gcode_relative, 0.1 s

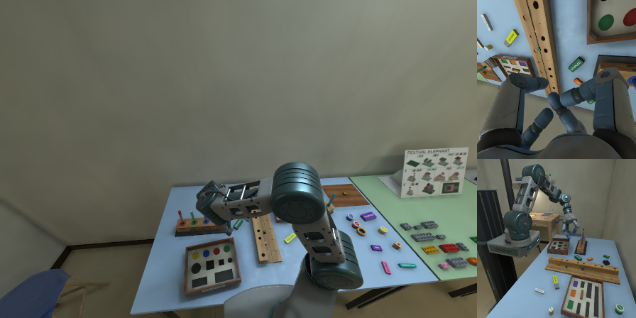R 444 119 950, 34 -37 -87, 74 68 0, 7, tips 0 -34 158, 21 0 124, 0 -9 141, -21 0 125. Base. Camera 26 157 1569, 79 -6 -61, -8 -100 0

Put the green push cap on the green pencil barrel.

G91 G1 X-1.4 Y-12.2 Z0.0 A1.8 B1.7 C-3.2 S6.6
